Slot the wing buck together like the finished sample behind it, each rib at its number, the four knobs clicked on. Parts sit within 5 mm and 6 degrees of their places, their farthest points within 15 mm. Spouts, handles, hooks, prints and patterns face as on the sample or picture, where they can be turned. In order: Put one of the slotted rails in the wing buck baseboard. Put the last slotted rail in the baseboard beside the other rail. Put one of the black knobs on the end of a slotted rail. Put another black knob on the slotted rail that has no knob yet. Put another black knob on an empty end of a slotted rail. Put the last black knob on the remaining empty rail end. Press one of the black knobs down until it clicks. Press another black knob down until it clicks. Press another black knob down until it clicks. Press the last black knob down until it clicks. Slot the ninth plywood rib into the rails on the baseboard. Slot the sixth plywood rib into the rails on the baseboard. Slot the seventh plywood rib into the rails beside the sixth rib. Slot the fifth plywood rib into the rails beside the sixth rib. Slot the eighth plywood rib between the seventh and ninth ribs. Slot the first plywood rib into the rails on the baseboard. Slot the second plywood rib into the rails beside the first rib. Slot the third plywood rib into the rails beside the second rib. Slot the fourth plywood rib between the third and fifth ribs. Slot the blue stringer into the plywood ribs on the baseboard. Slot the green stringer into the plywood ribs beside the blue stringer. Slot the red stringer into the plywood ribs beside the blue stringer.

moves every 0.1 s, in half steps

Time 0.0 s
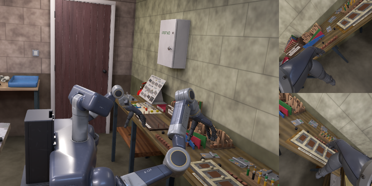C513 R582613532500600500594500533096t515488623i521606624m504606625r487607622l472604602e545612464 L504633612500600500406500467096t515512623i521394624m504394625r487393622l472396602e420632603

R498498496 L500498497
R498496496 L500496497
R498490496e499492502 L497490498e502492501
R498480499e499482502 L497480498e500482500
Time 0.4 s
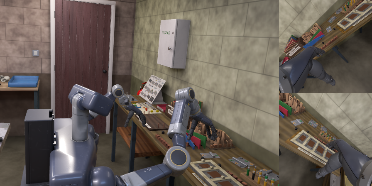C513 R582612531500600500594500533096t515488623i521606624m504606625r487607622l472604602e544611464 L504632612500600500406500467096t515512623i521394624m504394625r487393622l472396602e420631603

R497470498e502472501 L500470497e500472500
R498464496e502466501 L500462497e502464501
R500458497e499458502 L498456496e502458501
R500450497e495452504 L498450496e504454501
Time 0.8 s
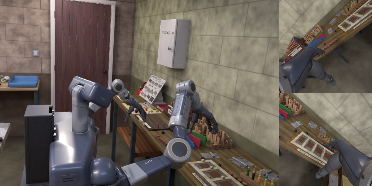C513 R582603532500600500594500533096t515488623i521606624m504606625r487607622l472604602e545603464 L504623612500600500406500467096t515512623i521394624m504394625r487393622l472396602e420623603

R498444496e494448505 L498444499e506450502
R498448496e495452504 L498448499e504452501
R498458496e499460502 L498458496e502460501
R498462496e502462501 L498460496e502462501
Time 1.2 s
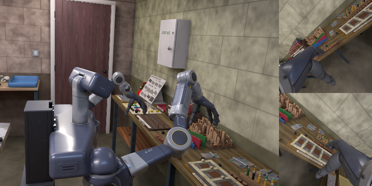C513 R582593531500600500594500534096t515488623i521606624m504606625r487607622l472604602e544593464 L504613612500600500406500467096t515512623i521394624m504394625r487393622l472396602e421613603

R500460497e502460501 L500458497e502460501
R500456497e499458502 L500456497e502458501
R498456496e499458502 L498456496e502458501
R498454496e499458502 L498454496e502456501
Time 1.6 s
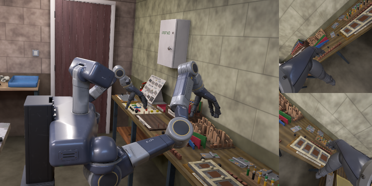C513 R582583531500600500594500533096t515488623i521606624m504606625r487607622l472604602e544584464 L504603612500600500406500467096t515512623i521394624m504394625r487393622l472396602e421604603

R498454496e499456502 L498454496e502456501
R497456498e499456502 L500454497e502456501
R498458496e500460500 L498458499e502458501
R498458496e499460502 L497458498e502460501
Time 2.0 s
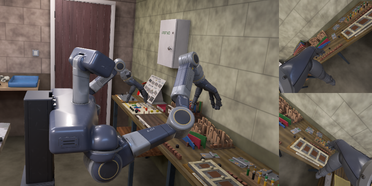C513 R582574531500600500594500533096t515488623i521606624m504606625r487607622l472604602e544574464 L504593612500600500406500467096t515512623i521394624m504394625r487393622l472396602e421594603

R500462497e499462502 L498460496e502462501
R500460497e499460502 L498458496e502460501
R498458496e499460502 L500458497e502460501
R498458496e499462502 L500458497e502460501
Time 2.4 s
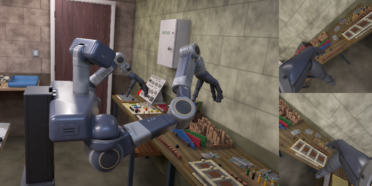C513 R582565532500600500594500533096t515488623i521606624m504606625r487607622l472604602e544565464 L504585612500600500406500467096t515512623i521394624m504394625r487393622l472396602e421585603

R498458496e499460502 L498458496e502460501
R497460498e499460502 L498458496e502460501
R498458496e499460502 L498458496e502460501
R498458496e499460502 L498456496e502460501
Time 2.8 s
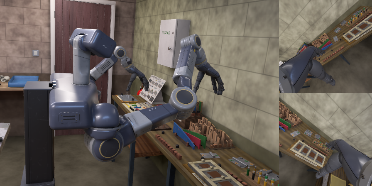C513 R582556532500600500594500533096t515488623i521606624m504606625r487607622l472604602e544556464 L504575612500600500406500467096t515512623i521394624m504394625r487393622l472396602e421576603

R498458496e499460502 L498458496e502460501
R498464496e502464501 L500464497e502464501
R498472496e507470498 L498472499e497470500
R498482496e504480498 L497480498e500480500
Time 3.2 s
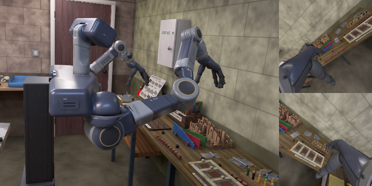C513 R582549532500600500594500533096t515488623i521606624m504606625r487607622l472604602e545548464 L504568612500600500406500467096t515512623i521394624m504394625r487393622l472396602e420568603

R498490496 L498490496e500490500
Le500498500
hold
hold
hold
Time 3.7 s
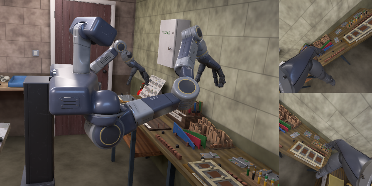C513 R582548532500600500594500533096t515488623i521606624m504606625r487607622l472604602e545547464 L504568612500600500406500467096t515512623i521394624m504394625r487393622l472396602e420567603

hold
Re499508512
Re498520523
Re494526531
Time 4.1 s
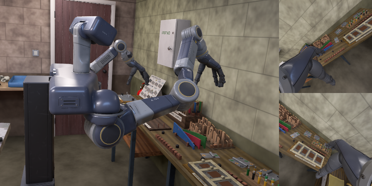C513 R582548531500600500594500533096t515488623i521606624m504606625r487607622l472604602e545549466 L504568612500600500406500467096t515512623i521394624m504394625r487393622l472396602e420567603

Re492526531
Re489524532
Re486522532
Re488516526 L498496496
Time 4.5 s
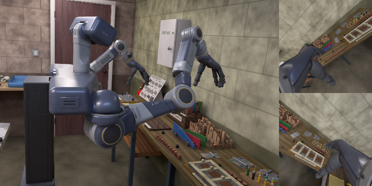C513 R582548532500600500594500534096t515488623i521606624m504606625r487607622l472604602e542555472 L504568612500600500406500467096t515512623i521394624m504394625r487393622l472396602e420567603

hold
hold
hold
B500501500
B501504500
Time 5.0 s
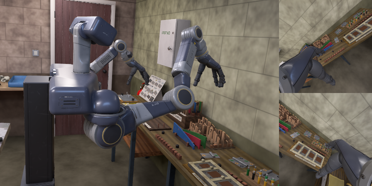C513 R582548531500600500594500533096t515488623i521606624m504606625r487607622l472604602e542556474 L504568612500600500406500467096t515512623i521394624m504394625r487393622l472396602e420567603

B502508500
B503513500
B504517501
B505522501
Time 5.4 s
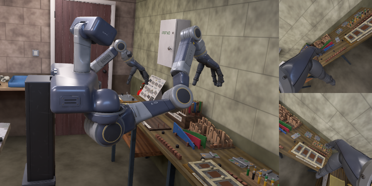C513 R582548537500600500594500533096t515488623i521606624m504606625r487607622l472604602e541555479 L503568617500600500406500467096t515512623i521394624m504394625r487393622l472396602e419567608

B505526501
B506529501
B507533501
B508537501
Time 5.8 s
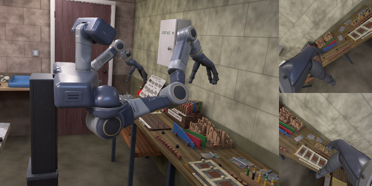C513 R580548550500600500594500534096t515488623i521606624m504606625r487607622l472604602e539555493 L501568631500600500406500467096t515512623i521394624m504394625r487393622l472396602e417567621

B509540501
B510543501
B510547501
B511550501
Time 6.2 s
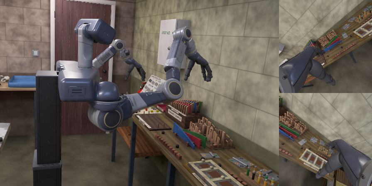C513 R577548570500600500594500534096t515488623i521606624m504606625r487607622l472604602e537555512 L498568650500600500406500466096t515512623i521394624m504394625r487393622l472396602e414567640

B511552501
B512554502
B512556502
B513558502
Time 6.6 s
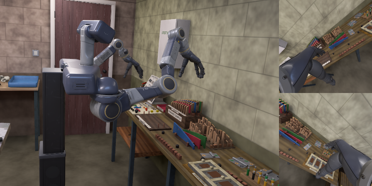C513 R573548595500600500594500535096t515488623i521606624m504606625r487607622l472604602e534555537 L494568675500600500406500466096t515512623i521394624m504394625r487393622l472396602e410567664

B513560501
B513561501
B514562502
B514563502
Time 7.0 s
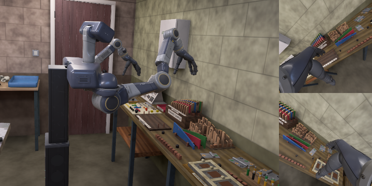C513 R570548623500600500594500535096t515488623i521606624m504606625r487607622l472604602e530555565 L490568702500600500406500465096t515512623i521394624m504394625r487393622l472396602e406567692

B514563502
B513563502
B514563502
B514562501
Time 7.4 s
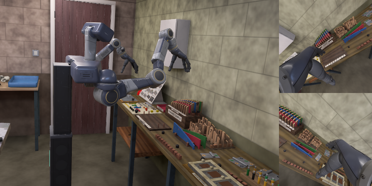C513 R565548652500600500593500536096t515488623i521606624m504606625r487607622l472604602e526555594 L485568731500600500406500465096t515512623i521394624m504394625r487393622l472396602e401567720

B513561501
B513560502
B513559502
B512557502
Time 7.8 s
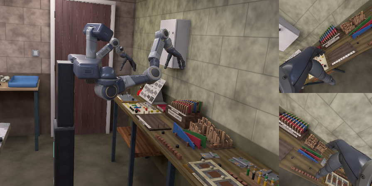C513 R561548680500600500593500536096t515488623i521606624m504606625r487607622l472604602e522555621 L480568759500600500407500464096t515512623i521394624m504394625r487393622l472396602e397567747

B512554501
B512552501
B511550501
B510547502
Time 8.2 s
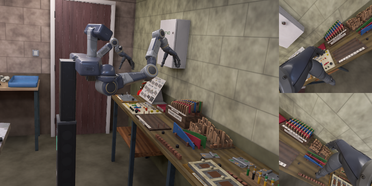C513 R557548704500600500593500536096t515488623i521606624m504606625r487607622l472604602e519556645 L476568782500600500407500464096t515512623i521394624m504394625r487393622l472396602e393567770

B509544502
B509541501
B508537500
B507533501
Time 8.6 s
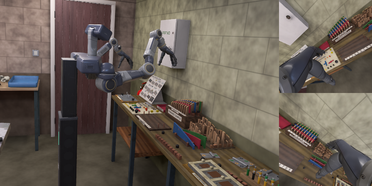C513 R554548723500600500593500537096t515488623i521606624m504606625r487607622l472604602e516556664 L473568801500600500407500464096t515512623i521394624m504394625r487393622l472396602e389567789

B507530501
B506526501
B505522501
B504518500
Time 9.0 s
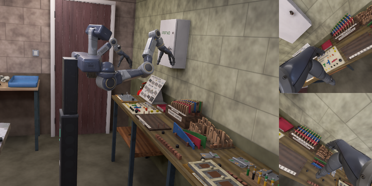C513 R552548736500600500593500537096t515488623i521606624m504606625r487607622l472604602e514556676 L471568813500600500407500463096t515512623i521394624m504394625r487393622l472396602e387567801

B503514500
B502509500
B501504500
hold
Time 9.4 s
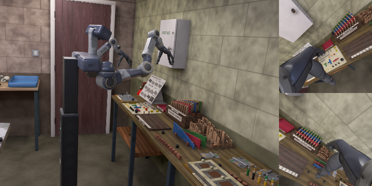C513 R551548740500600500593500537096t515488623i521606624m504606625r487607622l472604602e513556680 L470568818500600500407500463096t515512623i521394624m504394625r487393622l472396602e386567805

hold
hold
hold
hold
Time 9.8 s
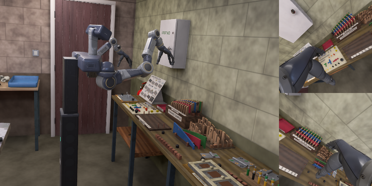C513 R551548739500600500593500537096t515488623i521606624m504606625r487607622l472604602e513555680 L470568817500600500407500464096t515512623i521394624m504394625r487393622l472396602e386567805

hold
hold
hold
hold
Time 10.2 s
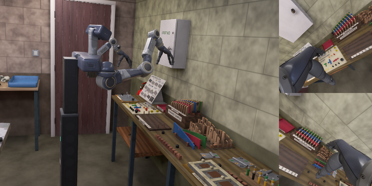C513 R551548740500600500593500537096t515488623i521606624m504606625r487607622l472604602e513555681 L470568818500600500407500463096t515512623i521394624m504394625r487393622l472396602e386567805

hold
hold
Ri501500500r500492501l500499501
Ri502500500m501500500r500462496l502480507
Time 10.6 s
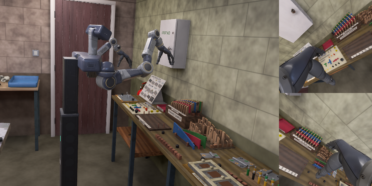C513 R551548740500600500593500537096t515488623i521606624m504606625r487605622l472604602e513555681 L470568817500600500407500464096t515512623i521394624m504394625r487393622l472396602e386567805

Rm502500500r502437471l505448498
Ri502500500m502500500r502446450l507438471
Rr502474451l505459452
Rr501495473l502486462
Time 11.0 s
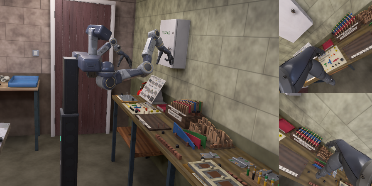C513 R551548740500600500593500537096t515488623i524605624m506606625r489540576l479539578e513555681 L470568817500600500407500463096t515512623i521394624m504394625r487393622l472396602e386567805

Rl500500482
Rr501500498
R499488494t500508501i500489501m500492500r500501498 L490504500
R499468492t500512501i500485501m500488500 L472516507500496500500
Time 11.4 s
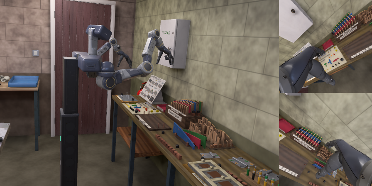C513 R552547740500600500593500537096t515489624i524602625m506605625r490540567l478539560e513555681 L469568818500600500407500463096t515512623i521394624m504394625r487393622l472396602e386567805

R498482476t500512501i500487500m500488500r500500499 L451530516500494500500
R500534453t500512500i500489500m500488500 L431542526500492500500
R506574435t500513500i500488500m500488500e550588453 L420550530500490500500
R510586430t500513500i500488500m500488500e554582421 L420554530500488500500
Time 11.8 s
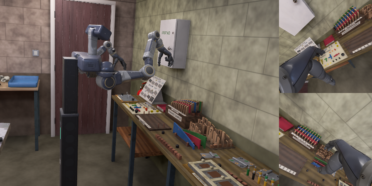C513 R552552732501600500593499537065t515506624i524584626m506588625r490540566l478539560e518563675 L455577824500600500409500458096t515512623i521394624m504394625r487393622l472396602e376577800

R508588429t500512500i500488500m500488500e545570409 L418554529502490501500e459564462
R504588431t500511500i500488500m500488500e533572415 L416552529502490501500e470570463
R503586432t500510500i500495500m500488500e522570417 L414552531500490500500e482572464
R505586434t500509500i500495500m500495500e516558405 L415554534500488500500e500580470
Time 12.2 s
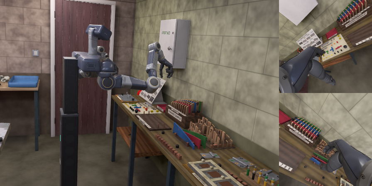C513 R554572717501600500593499537037t515520624i524570625m506573625r490540566l478539560e527579655 L438590831500600500413500451096t515512623i521394624m504394625r487393622l472396602e368593791

R505584434t500503500m500495500e510544393 L418554533500488500500e518584476
R506586432t500503500e501536388 L420554530499490502500e527578478
R509586432500502500500t501508498i499495499m500494498r500500499l501501499e492528387 L424550528500490503500e526562479
R506586432t500502500i500499500m500499500r499500500e482534397 L434542525502492501500e520546483
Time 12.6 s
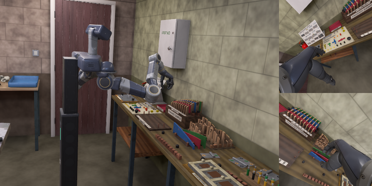C513 R555591703501600500593499536026t515526624i524567625m506567625r490540566l479539560e527588630 L420602838500600500418500443096t515512623i521394624m504394625r487393622l472396602e372610785

R503586432r499500500e471554416 L448532519502494501500e516532489
R505584434r500500501e461566429 L463522512e510518493
R507584433i500501500e453570435 L480512507500498503500e505508496
R507586433e445568439
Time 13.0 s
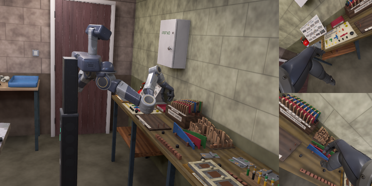C513 R557611688501600500593499536026t515526624i524567625m506568625r490540566l479540559e518601613 L411607842500600500419500441096t515512623i521394624m504394625r487393622l472396602e375615783

R506586432e439566442
R506584432e429572455
R505586434 L498498496
R505586434
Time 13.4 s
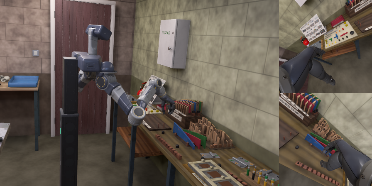C513 R558630674501600500593499536026t515526624i524568625m506568625r490540566l479540559e503617602 L411607842499600500420499441096t515512623i521394624m504394625r487393622l472396602e375615783

R505586434
R505586434
R506586435e423538483
R506586435e430530487
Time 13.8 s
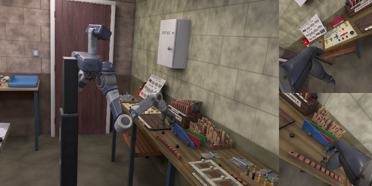C513 R560649660501600500593499536026t515526624i524568625m506568625r490540566l479540559e485627597 L411607842499600500420499441096t515512623i521394624m504394625r487393622l472396602e375615783

R504580438
R502570447502500501500
R501556461
R501542478
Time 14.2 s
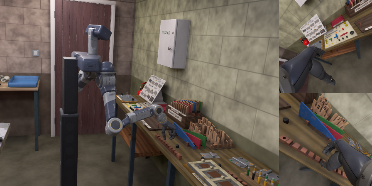C513 R561665649500600501593500536026t515526624i524568625m506568625r490540566l479540559e473633597 L411607842499600500420499441096t515512623i521394624m504394625r487393622l472396602e375615783

R500524493
R500508497
hold
hold
hold
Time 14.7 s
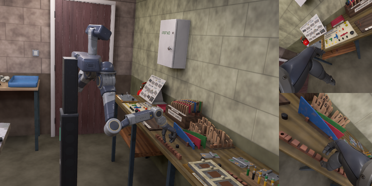C513 R561668648500600500593500536026t515526624i524568625m506568625r490540566l479540559e472633598 L411607842499600500420499441096t515512623i521394624m504394625r487393622l472396602e375615783

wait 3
R498498496 L498496496
hold
L497498498
hold
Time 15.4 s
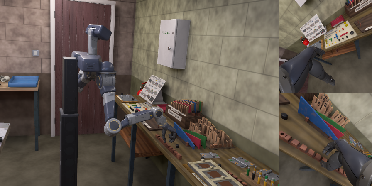C513 R561668647500600500593500536026t515526624i524568625m506568625r490540566l479540559e472633598 L411607842499600500420499441096t515512623i521394624m504394625r487393622l472396602e375615783

R498500499
R498502499
R496514499
R496526499500502500500
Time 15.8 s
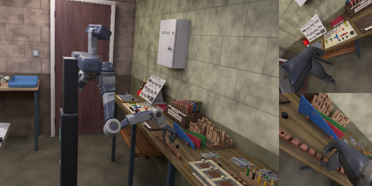C513 R560670648500600500593500536026t515526624i524568625m506568625r490540566l479540559e471634598 L411607842499600500420499441096t515512623i521394624m504394625r487393622l472396602e375615783

R496530499
R497526498
R498514499e498500499
hold
